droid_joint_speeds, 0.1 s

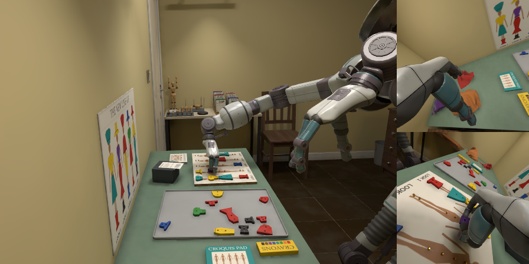R joints 87 61 -81 73 123 -68 -92, 694 -431 16, -1 4 -100, 1 100 4, 7, tips 24 39 132, 26 77 135, 9 56 79. L joints 104 94 -60 141 71 -86 66, 498 416 403, 2 1 -100, -94 -35 -3, 119, tips 22 14 152, 30 -130 154, 6 -130 154. Torso joints 460. Base. Camera 783 1053 645, -1 -96 -26, -100 1 -2

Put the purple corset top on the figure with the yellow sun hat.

[-0.01, -0.02, 0.00, -0.02, 0.00, 0.00, -0.01, 1.00, 0.000, 0.000, 0.000, 0.000, 0.000, 0.000, 0.000, 0.000, 0.000, 0.00, -0.01, 0.00, -0.01, 0.00, 0.00, 0.00, 0.00, 0.000, 0.000, 0.000, 0.000, 0.000, 0.000, 0.000, 0.000, 0.000, 0.000, 0.000, 0.000, 0.00]
